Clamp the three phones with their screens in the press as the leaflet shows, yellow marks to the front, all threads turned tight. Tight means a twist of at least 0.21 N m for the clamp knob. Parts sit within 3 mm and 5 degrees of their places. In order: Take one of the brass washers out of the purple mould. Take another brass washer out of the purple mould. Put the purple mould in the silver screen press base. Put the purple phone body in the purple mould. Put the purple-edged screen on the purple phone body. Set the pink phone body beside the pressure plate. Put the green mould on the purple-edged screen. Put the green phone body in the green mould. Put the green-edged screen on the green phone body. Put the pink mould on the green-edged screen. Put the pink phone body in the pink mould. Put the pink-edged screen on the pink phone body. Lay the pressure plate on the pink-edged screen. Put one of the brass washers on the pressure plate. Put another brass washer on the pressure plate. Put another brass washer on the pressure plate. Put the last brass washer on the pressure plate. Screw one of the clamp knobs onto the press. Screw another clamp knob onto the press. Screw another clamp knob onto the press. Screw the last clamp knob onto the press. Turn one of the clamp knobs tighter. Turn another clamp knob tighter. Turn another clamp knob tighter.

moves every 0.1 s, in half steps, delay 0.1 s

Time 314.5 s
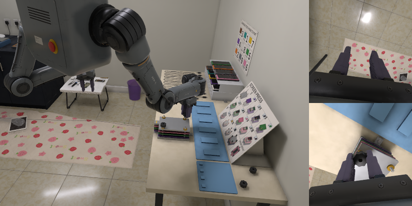C531 R550682522501600499555499416029e509617454 L408662552502600500400502499044e352618483

R500468500
R500466502e468502521
R500468500e467504519
R498482498e480502511
Re495500503
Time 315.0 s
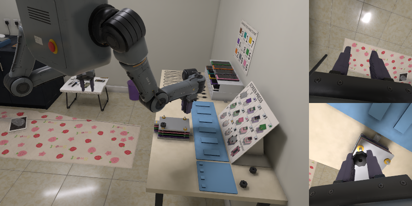C531 R550675522500600500555499416029e502618458 L407662552502600500400502499044e352618483

hold
hold
R500516502
R502530502
R502532500
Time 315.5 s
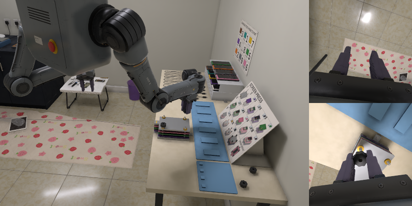C531 R550677522501600499555499416029e503618457 L408662552502600500400502499044e352618483

R500526500502500502500
R500520500
R500514500
R500512500
R500512500
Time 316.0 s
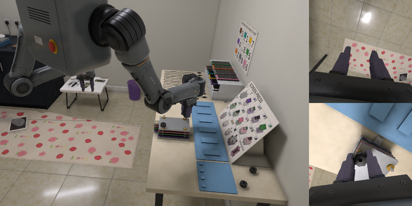C531 R551683522500600500555500416029e508617454 L408662552502600500400502499044e352618483

hold
hold
hold
R496502497
R496492497
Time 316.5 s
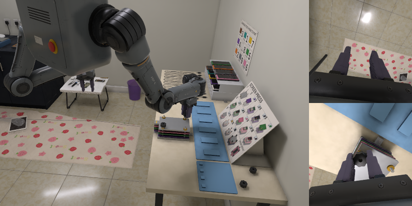C531 R551683522500600500555500416029e508617454 L408662552502600500400502499044e352619483

R498480500
R500468502
R502466500
R500470500
R498482500
